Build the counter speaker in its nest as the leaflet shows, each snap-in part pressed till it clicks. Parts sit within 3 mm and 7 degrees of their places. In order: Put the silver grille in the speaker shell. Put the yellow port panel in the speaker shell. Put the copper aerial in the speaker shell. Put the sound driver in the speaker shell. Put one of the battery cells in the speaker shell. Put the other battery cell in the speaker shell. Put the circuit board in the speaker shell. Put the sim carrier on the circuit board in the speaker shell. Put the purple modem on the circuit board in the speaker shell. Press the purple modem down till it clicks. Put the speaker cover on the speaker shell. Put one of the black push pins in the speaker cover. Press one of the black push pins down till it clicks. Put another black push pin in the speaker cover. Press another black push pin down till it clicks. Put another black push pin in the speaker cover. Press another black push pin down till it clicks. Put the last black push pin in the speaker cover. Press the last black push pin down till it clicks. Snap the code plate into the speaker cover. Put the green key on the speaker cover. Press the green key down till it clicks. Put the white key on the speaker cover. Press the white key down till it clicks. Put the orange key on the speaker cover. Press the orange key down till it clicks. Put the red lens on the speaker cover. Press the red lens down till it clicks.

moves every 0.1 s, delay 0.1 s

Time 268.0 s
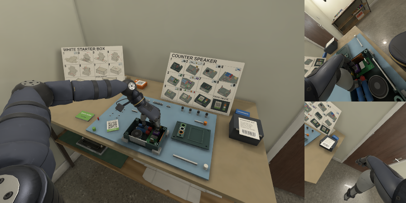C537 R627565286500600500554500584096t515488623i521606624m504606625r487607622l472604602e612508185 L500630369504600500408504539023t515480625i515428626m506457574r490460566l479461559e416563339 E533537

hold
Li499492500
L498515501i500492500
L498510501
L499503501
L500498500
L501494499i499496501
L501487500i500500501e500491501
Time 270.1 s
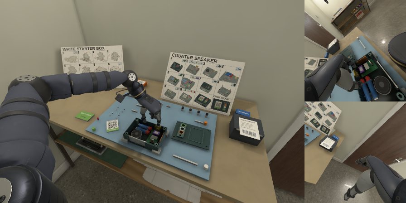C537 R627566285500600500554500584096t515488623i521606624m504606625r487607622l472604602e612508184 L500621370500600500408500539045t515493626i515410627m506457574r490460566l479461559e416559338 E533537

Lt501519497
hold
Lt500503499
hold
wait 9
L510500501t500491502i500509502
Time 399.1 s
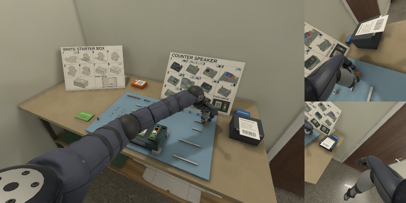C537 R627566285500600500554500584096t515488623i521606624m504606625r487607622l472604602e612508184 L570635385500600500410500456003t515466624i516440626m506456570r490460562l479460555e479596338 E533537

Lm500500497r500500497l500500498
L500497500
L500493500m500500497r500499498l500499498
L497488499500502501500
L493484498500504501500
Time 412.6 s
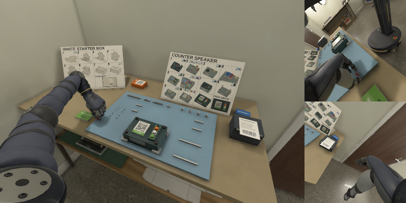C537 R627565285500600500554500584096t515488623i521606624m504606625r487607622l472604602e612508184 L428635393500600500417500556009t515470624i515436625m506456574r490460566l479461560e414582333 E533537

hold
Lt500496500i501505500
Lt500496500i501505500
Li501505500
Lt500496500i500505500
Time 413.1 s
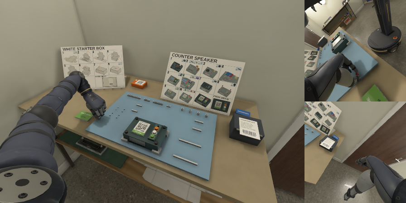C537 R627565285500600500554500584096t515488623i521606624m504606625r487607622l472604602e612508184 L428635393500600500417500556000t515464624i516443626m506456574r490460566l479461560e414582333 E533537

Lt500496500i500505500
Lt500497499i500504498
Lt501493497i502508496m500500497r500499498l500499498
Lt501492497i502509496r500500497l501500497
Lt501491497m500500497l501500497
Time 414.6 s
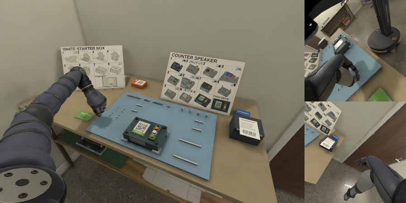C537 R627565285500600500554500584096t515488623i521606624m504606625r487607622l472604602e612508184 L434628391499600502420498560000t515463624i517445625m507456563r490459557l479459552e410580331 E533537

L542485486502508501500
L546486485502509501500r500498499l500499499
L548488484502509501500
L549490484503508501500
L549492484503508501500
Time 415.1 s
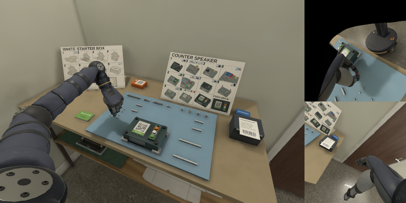C537 R627565285500600500554500584096t515488623i521606624m504606625r487607622l472604602e612508184 L459620383497600507431492572000t515463624i517445625m507455563r490457556l478458551e412582332 E533537

L549493484502508502500
L549493484502508502500e523505512
L549494485502509502500e523498513
L549496484502509502500e526499513
L548497484502508501500e528499513
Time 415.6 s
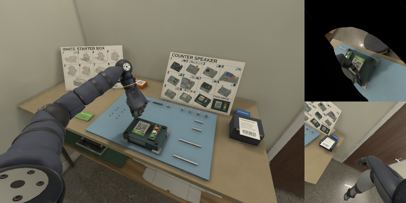C537 R627565285500600500554500584096t515488623i521606624m504606625r487607622l472604602e612508184 L486617375494599513444486582000t515463624i517445625m507455563r490457556l478458551e425584339 E533537

L544498485502508501500e527496512
L539499487502507502500
L532502489501506502500
L526504492501505501500
L516507495501504500500
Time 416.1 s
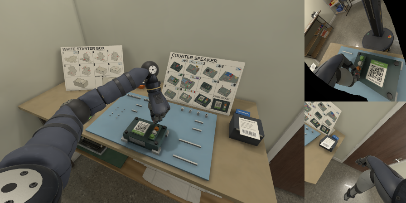C537 R627566285500600500554500584096t515488623i521606624m504606625r487607622l472604602e612508184 L506618368492598516455482588000t515463624i517445625m507455563r490457556l478458551e439584344 E533537

L507509498501503500500
L501507499
hold
L500500500
Lt502492498
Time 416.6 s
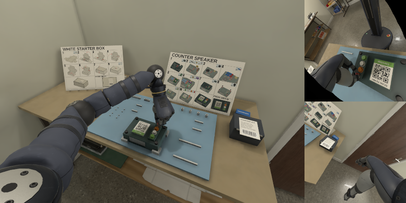C537 R627565285500600500554500584096t515488623i521606624m504606625r487607622l472604602e612508184 L508620368492598517458481589000t515463624i517445625m507455563r490457556l478458551e441585343 E533537

hold
hold
hold
L500500500502500501500
L500500500503500501500
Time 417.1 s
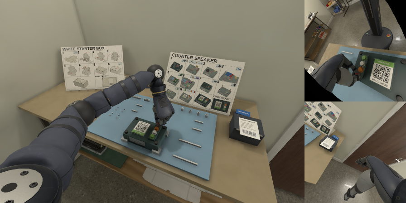C537 R627565285500600500554500584096t515488623i521606624m504606625r487607622l472604602e612508184 L508620368492598518458480588000t516463624i517445625m507455563r490457556l478458551e441585343 E533537

L500502500502499501500
L500505500
hold
L500502499
L501502498
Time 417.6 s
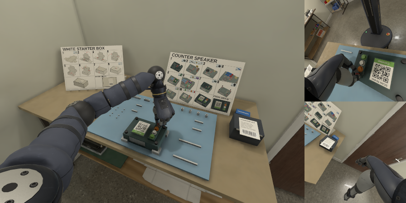C537 R627565285500600500554500584096t515488623i521606624m504606625r487607622l472604602e612508184 L508622368491598520457478588000t516463624i517446625m507455563r490457556l478458551e440585343 E533537

L501502497499501499500t501493498i500506499
L500501500493501496500i500505499r500500501l501501501
L498500504486500494500t501495499i500503499m500501502r500501502l501501502
L497501505483500492500m500501503r500501503l501501503
L497501505485500492500m500501503
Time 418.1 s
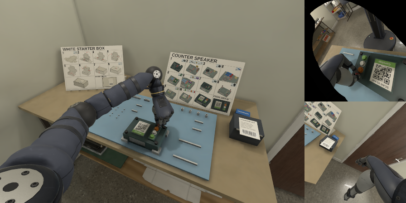C537 R627565285500600500554500584096t515488623i521606624m504606625r487607622l472604602e612508184 L508622368500600503457497590000t516463624i516444626m507456565r490458558l479459553e442587343 E533537

L498502503492500496500m500500502r500501502l500501502
L499502501499500500500
hold
Li501506498m500500501
Li501507498
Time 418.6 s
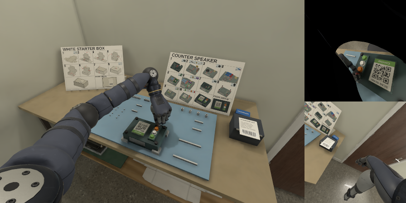C537 R627565285500600500554500584096t515488623i521606624m504606625r487607622l472604602e612508184 L508623369503600496457504590000t516463624i516444626m507456567r490459560l478460554e443588343 E533537

Lt500494498m500500499r500500499l501499499
Li501508497r500499499
Lt501493497i502509497m500500498r500499498l500499498
Lt501492497m500500497r500499498
Lr500499498l500499498
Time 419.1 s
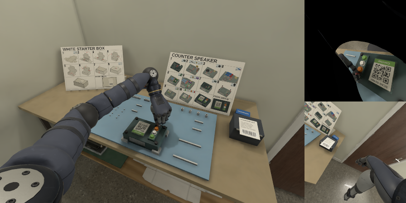C537 R627566285500600500554500584096t515488623i521606624m504606625r487607622l472604602e612508184 L508623369503600497457504590000t516462624i517444626m507456565r490458558l478459552e443588343 E533537

Lt501494499i501507498
Lt500498499i500502499m500500501r500500501l500500501
Lt500501500i500499500m500500502
Lt500503500i500498500
Lt500504500i500497500
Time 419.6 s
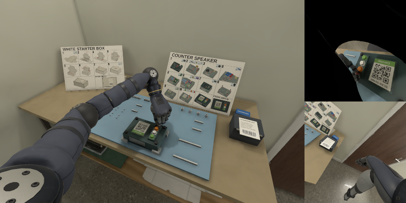C537 R627565285500600500554500584096t515488623i521606624m504606625r487607622l472604602e612508184 L508623369502600497457504590000t516463624i517443626m507456565r490457558l478459553e443588343 E533537

Lt500505500i499496500
Lt500507501i499492500m500500502r500500502l501502503
Lt499508501i498491500l500501503
Lt499508501m500502505r500503504l500500503
Lt500501500i499496500r500502504l500500503
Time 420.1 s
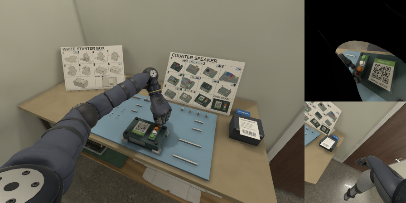C537 R627565285500600500554500584096t515488623i521606624m504606625r487607622l472604602e612508184 L508623369502600497457504590011t515472624i515435625m507456569r490458561l478460556e443588343 E533537

L500498500t500498500m500501504r500500502l500500502
L500492501501500500500t500497500r500500502e497490503
L500486502i500502500m499500502r500500502l500500501e496485504
L497490506502500501500i500503500m499499502e499488504
L494498510503500503500r500500502l501501502
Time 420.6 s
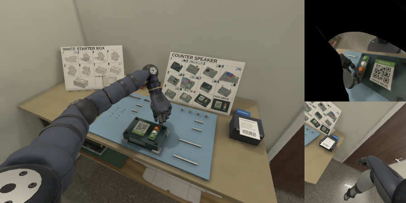C537 R627565285500600500554500584096t515488623i521606624m504606625r487607622l472604602e612508184 L507619370502600499457502590009t515470625i515435625m506457573r490459565l478460558e442583344 E533537

L495501507i500502500l501501501
hold
hold
L500499500
hold
hold
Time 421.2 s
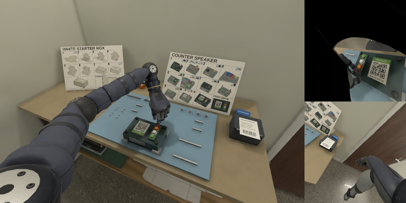C537 R627565285500600500554500584096t515488623i521606624m504606625r487607622l472604602e612508184 L506619372500600500457500590009t515470625i515436625m506457574r490460566l479461560e442582345 E533537

hold
L500503500
L500506501
L501508501
L501510501
L501514502
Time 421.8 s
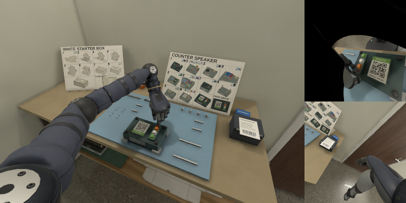C537 R627565285500600500554500584096t515488623i521606624m504606625r487607622l472604602e612508185 L506620373500600500457500590007t515470625i515439625m506457574r490460566l479461560e443583345 E533537

L501516502
L501516501i499495502
Li499493503
L499515502i498491503
L497515503i498489503
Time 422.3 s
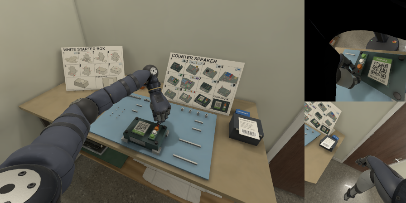C537 R627565286500600500554500584096t515488623i521606624m504606625r487607622l472604602e612508185 L507621373501600500457501590005t515470625i516443623m506457574r490460566l479461560e443584346 E533537

L496515504i498488503
L497515505i498487504
L498516505i498487504
L500516505i498487503
L501517504i498487502
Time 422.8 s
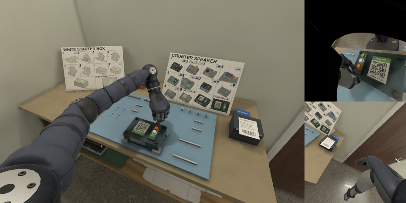C537 R627565286500600500554500584096t515488623i521606624m504606625r487607622l472604602e612508186 L506621374501600500457501590007t515470625i516439625m506456574r490460566l479461560e444583346 E533537

L503517503i498487502
L503517501
L502517500
L501517499i497486503
hold
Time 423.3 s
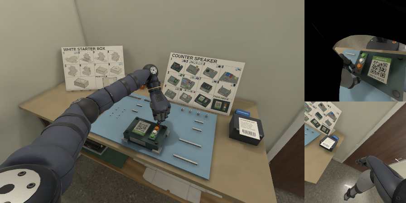C537 R627565286500600500554500584096t515488623i521606624m504606625r487607622l472604602e613508185 L507621373501600499457501590007t515470624i516440625m506456574r490460566l479461560e444584346 E533537

L500516501i496483503
L499516503
Li496481503
hold
Li496481503
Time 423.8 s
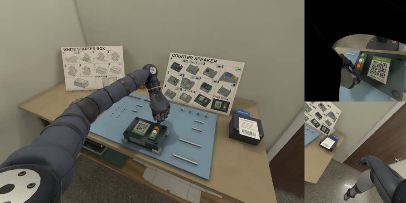C537 R627565286500600500554500584096t515488623i521606624m504606625r487607622l472604602e612508185 L507621373501600500457501590007t515470625i515439625m506457574r490460566l479461560e444584346 E533537

Li496481502
hold
hold
L502517500i497482502
hold
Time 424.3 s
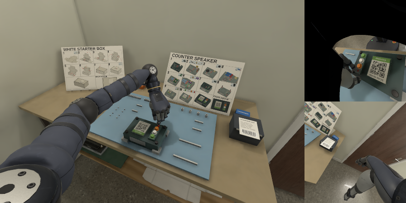C537 R627565286500600500554500584096t515488623i521606624m504606625r487607622l472604602e613508185 L506621373501600499457501590008t515470624i515437625m506456574r490460566l479461560e444583346 E533537

L502517499
Li496481502
hold
Li496480502
Li496479503
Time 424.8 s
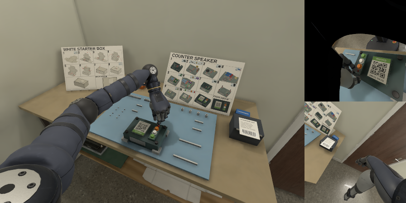C537 R627565286500600500554500584096t515488623i521606624m504606625r487607622l472604602e613508185 L507621373501600500457501590007t515470624i515439625m506456574r490460566l479461560e443584345 E533537

hold
Li496478503
hold
L502516500i496477502
L501511501
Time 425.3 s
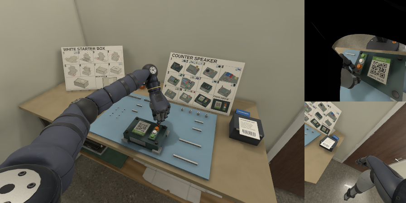C537 R627565286500600500554500584096t515488623i521606624m504606625r487607622l472604602e613508185 L507620373501600500457501590007t515470624i515438626m506457574r490460566l479461560e443584345 E533537

L500505501i496477501
L500500501i498487500
L499489500i502513499
L499484498i503518499
L501482500i502516498e499486503
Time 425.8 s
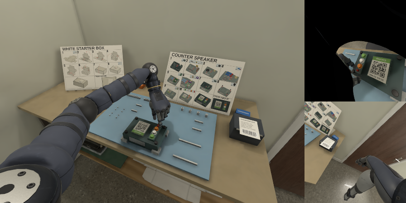C537 R627565285500600500554500584096t515488623i521606624m504606625r487607622l472604602e612508184 L506618372500600500457500590012t515470625i515429627m506457574r490460566l479461560e443582345 E533537

L503484502e500483504
L504488503e503489503
L503493501
hold
hold
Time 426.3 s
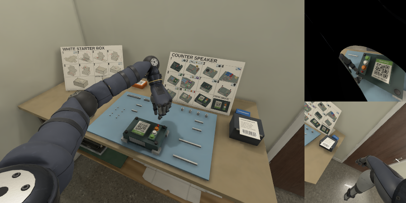C537 R627565285500600500554500584096t515488623i521606624m504606625r487607622l472604602e612508184 L507612373500600500457500590008t515470625i515436625m506457574r490460566l479461560e444577346 E533537

hold
hold
L491498504500499500500t500509500i500492500
L481495509500497500500t500511500i500490500
L472492513500495500500
L466490516500493500500
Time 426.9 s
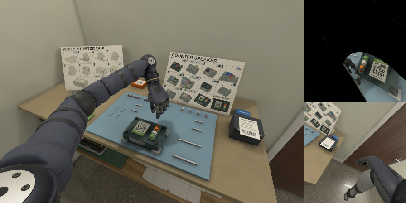C537 R627565285500600500554500584096t515488623i521606624m504606625r487607622l472604602e612508184 L502611375500600500454500589021t515478625i515428625m506457574r490460566l479461560e439576346 E533537

L461488518500490500500
L459487520500488500500
L458487520500488500500
L459488519500488500500e480489494
L462490517500489500500e484489496
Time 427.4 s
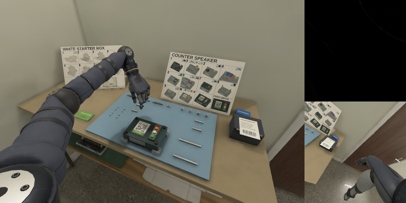C537 R627565285500600500554500584096t515488623i521606624m504606625r487607622l472604602e612508184 L480604386500600500437500578024t515481624i515426625m506457574r490460566l479461560e427572343 E533537

L467492516500491500500e490492497
L473494513500494500500e494493498
L477496511500496501500
L482497508
L488499505501499500500
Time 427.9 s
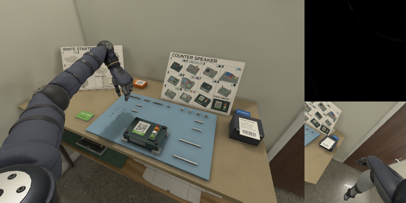C537 R627566285500600500554500584096t515488623i521606624m504606625r487607622l472604602e612508184 L464600393500600499427501568024t515481624i515426625m506457574r490460566l479461560e424568342 E533537

L494500503
hold
hold
hold
hold
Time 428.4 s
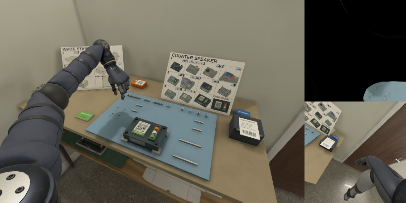C537 R627566285500600500554500584096t515488623i521606624m504606625r487607622l472604602e612508184 L462600394500600500427500568024t515481624i515426625m506457574r490460566l479461560e424568342 E533537

hold
hold
hold
hold
hold
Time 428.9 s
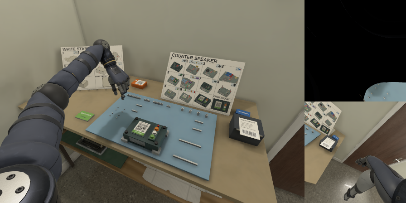C537 R627566285500600500554500584096t515488623i521606624m504606625r487607622l472604602e612508184 L462600394500600500427500568024t515481624i515426625m506457574r490460566l479461560e424568342 E533537

hold
hold
hold
hold
hold
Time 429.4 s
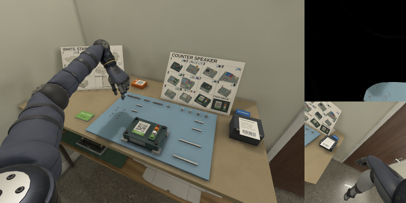C537 R627566285500600500554500584096t515488623i521606624m504606625r487607622l472604602e612508184 L462600394500600500427500568024t515481624i515426625m506457574r490460566l479461560e424568342 E533537

done
